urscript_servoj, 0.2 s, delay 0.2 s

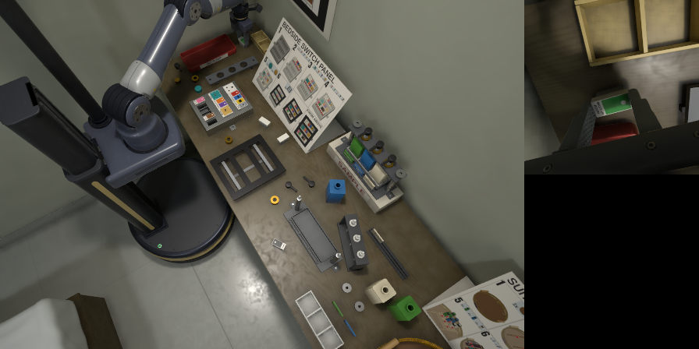R joints -28 76 36 0 68 22, 630 309 35, 0 0 -100, 12 -99 0, 44. Torso joints 540. Base. Camera 132 -761 1122, 19 37 -91, 86 -51 -3
servoj([-0.4952, 1.3259, 0.6262, 0.0022, 1.1876, 0.3790])
rq_move(153)
set_torso([0.540])
set_base([0.000, 0.000, 0.0000])

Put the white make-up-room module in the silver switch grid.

servoj([-0.4952, 1.2553, 0.6580, 0.0020, 1.2275, 0.3703])
rq_move(176)
